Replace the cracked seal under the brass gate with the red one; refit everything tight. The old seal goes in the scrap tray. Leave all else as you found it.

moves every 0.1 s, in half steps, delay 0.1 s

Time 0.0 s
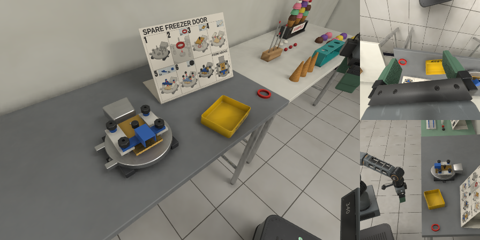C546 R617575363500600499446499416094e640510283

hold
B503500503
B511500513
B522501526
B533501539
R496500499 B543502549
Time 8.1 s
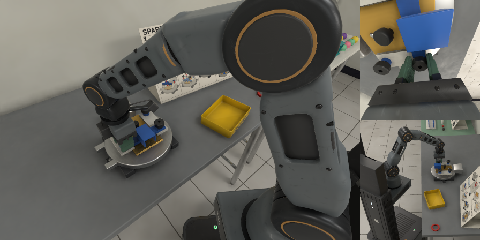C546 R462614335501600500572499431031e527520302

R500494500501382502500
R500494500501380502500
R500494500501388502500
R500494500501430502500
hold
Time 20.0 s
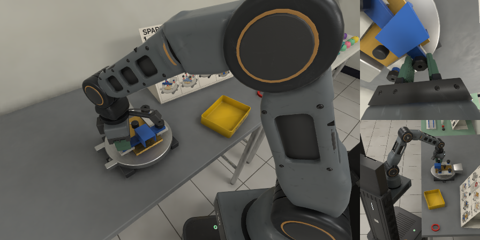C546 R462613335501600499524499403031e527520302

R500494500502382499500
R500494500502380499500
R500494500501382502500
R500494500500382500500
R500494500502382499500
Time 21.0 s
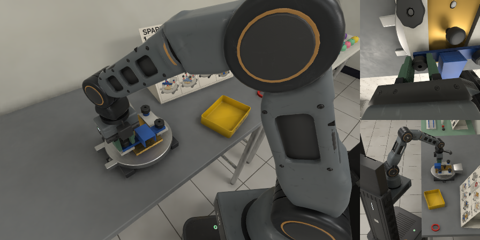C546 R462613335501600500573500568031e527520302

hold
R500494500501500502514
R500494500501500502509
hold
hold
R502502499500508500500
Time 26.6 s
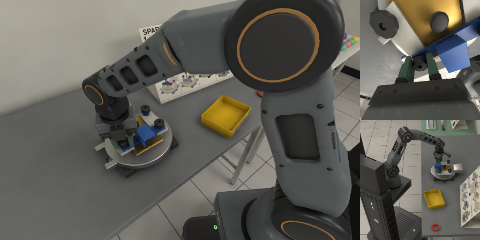C546 R462613335501600500593500537031e527520302

R502498499500432500500
R502502499500474500500
hold
hold
R500474500
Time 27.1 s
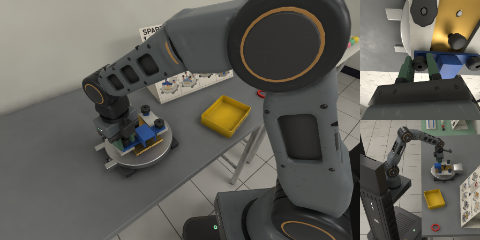C546 R462612335500600500561500579031e527519301

R499450496500508500500
R495446485500546500500
R487462473500586500500
R480486462500606500500
R478510455498608501500
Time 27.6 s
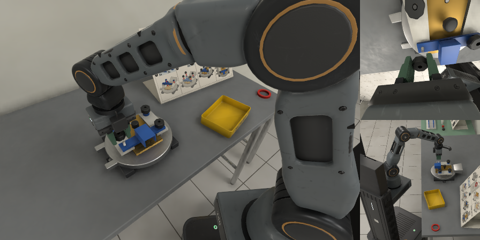C546 R460602332500600500584500555031e531517299

R475526453498608501500
R475530453498610501500
R478534455498612501500
R479534458498610501500
R479538460498610501500
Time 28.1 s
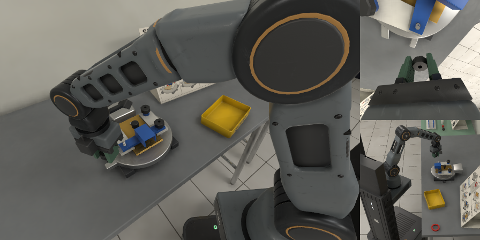C546 R454608320500600500590500457031e526519296

R479538460500610500500
R481540460500610500500
R482542462498610501500
R483544465498610501500
R484544467498610501500
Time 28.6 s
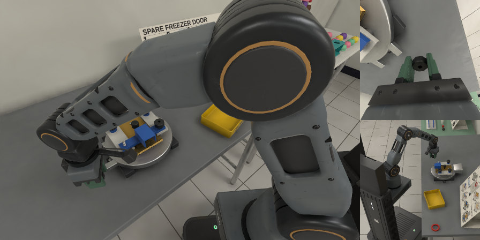C546 R449619309500600500510500400031e519523294

R485546471500610500500
R486548475500602500500
R491544486498574501500
R498536494499542503500
R502520499501518502500
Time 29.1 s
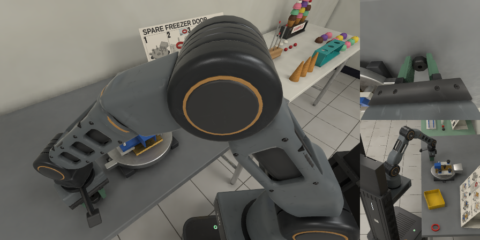C546 R445632302501600500427500431031e511528292

R500506500
hold
hold
R500502500500500500515
R500500500500500500510
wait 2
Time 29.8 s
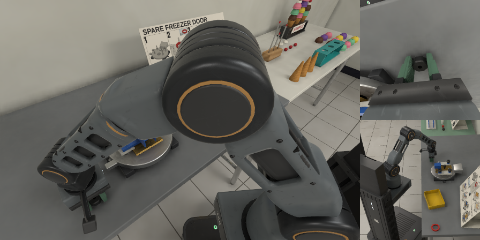C546 R445634302500600500422500438031e510529292

hold
R500494500
R500474500500506500500
R501450504500518500500
R510432524500548500500
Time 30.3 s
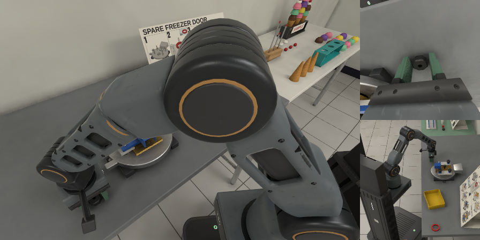C546 R445632302500600500421500439041e511528292

R519424547500576500500
R528428565497592499500
R532440578497596499500
R535452586500596500500
R537460591502596499500
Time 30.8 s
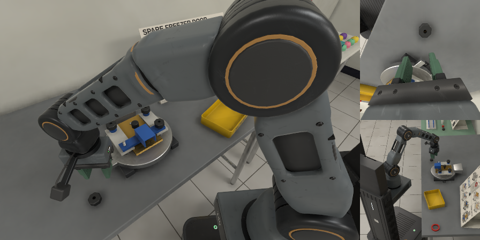C546 R451613315500600499400500503041e522521295

R537468591500596500500
R537472593500596500500
R538476595499596498500
R538480597500596500500
R539488599502596499500
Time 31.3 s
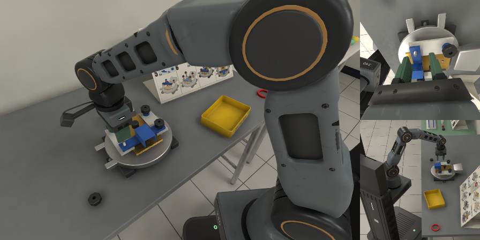C546 R459605337500600499433500575041e528519302

R541492598502596499500
R538504595500596500500
R534516590500592500500
R525532566500574500500
R514544538502552499500
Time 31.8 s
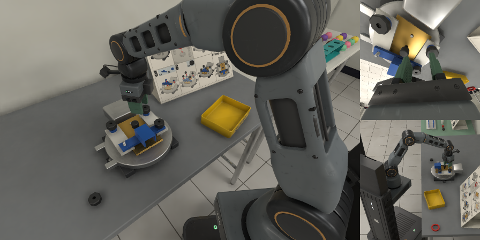C546 R470603364500600499517501598041e529522313

R505546515502528499500
R501536504500508500460
R500520500
R500506500
hold
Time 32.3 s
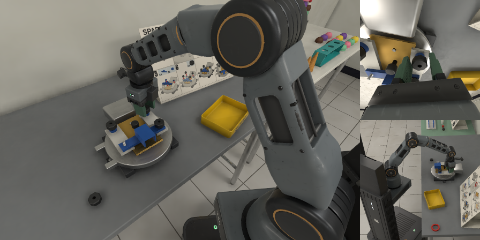C546 R473613371500600499549501587041e527526318

hold
hold
hold
hold
R500498500502450499500
R500498500502400499500
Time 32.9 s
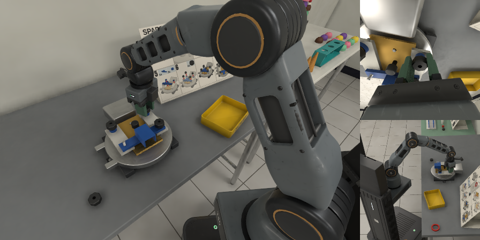C546 R473614371500600499545500590031e527526318

R500496500502382499500
R500496500502382499500
R500494500502380499500
R500494500502380499500
R500494500502380499500
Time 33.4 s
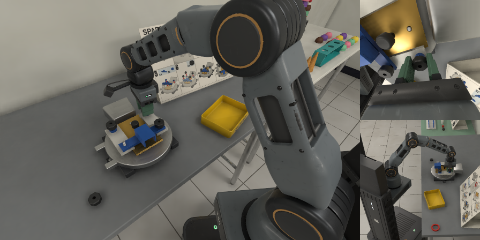C546 R473614371500600499440501580031e527526318

R500494500502380499500
R500494500502380499500
R500494500503380501500
R500494500503380501500
R500494500502380499500
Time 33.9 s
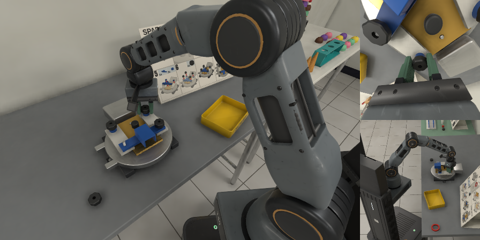C546 R473613371501600500402500481031e527526318

R502494499500380500500
R502494499500380500500
R502494499502382499500
R502494499502380499500
R502494499502378499500
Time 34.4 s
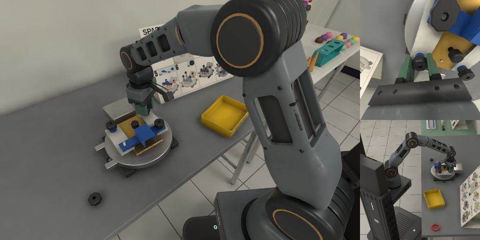C546 R472613371500600499474500403031e527526317

R502494499502380499500
R502494499502380499500
R500494500502378499500
R501494502502380499500
R501494502502388499500
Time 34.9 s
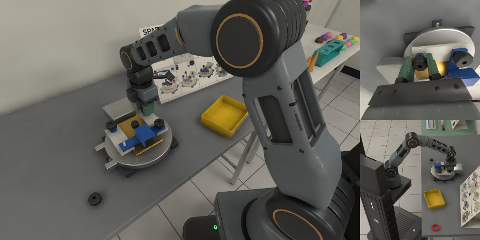C546 R473613371501600499576499436031e527526318

R501494502502432499500
R501494502503474501500
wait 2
R501494502502500499514
R501494502502500499509
hold
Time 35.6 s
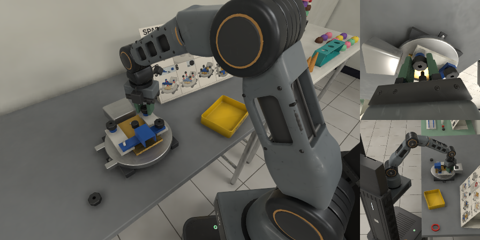C546 R473613371501600499596499473031e527526318

hold
hold
hold
R501502497500508500500
R501502497498550501500
